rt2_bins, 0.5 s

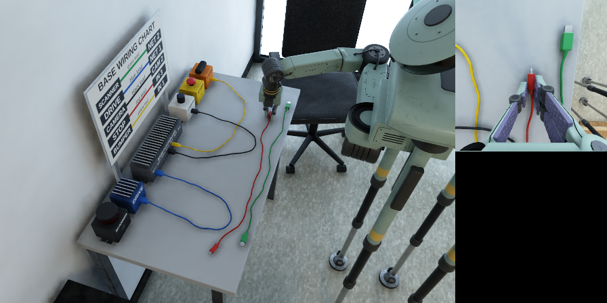R 569 -248 21, 0 -17 -99, -100 -5 1, 13. Base. Camera 350 918 1093, 22 -63 -74, -95 -32 0

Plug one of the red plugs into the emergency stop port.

0 142 126 147 105 126 147 255 128 128 128
